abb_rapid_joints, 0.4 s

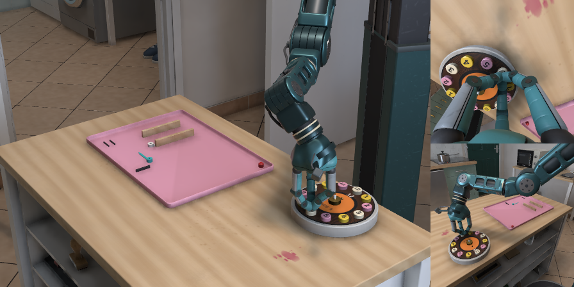R joints -62 37 55 39 -83 103, 263 486 54, -1 1 -100, 74 -68 -1, 0, tips 0 -5 151, 5 3 151, -5 3 151. Torso joints 720. Base. Camera 684 1746 860, -15 -88 -45, -98 18 -2
MoveAbsJ [-61.7,37.4,55.4,39.3,-83.0,102.9], vmax, fine, tool0;
g_MoveTo 0.0;
Set_thumb [0.0,-5.3,150.9];
Set_index [5.0,2.9,151.0];
Set_middle [-5.1,2.9,151.1];
Set_torso [720.3];
Set_base [0.0,0.0,0.0];

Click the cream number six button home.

MoveAbsJ [-61.7,37.6,50.3,39.4,-79.4,100.0], vmax, fine, tool0;
g_MoveTo 64.1;
Set_thumb [0.0,32.8,116.9];
Set_index [-38.5,-21.8,95.6];
Set_middle [38.9,-22.1,96.0];
Set_torso [719.4];
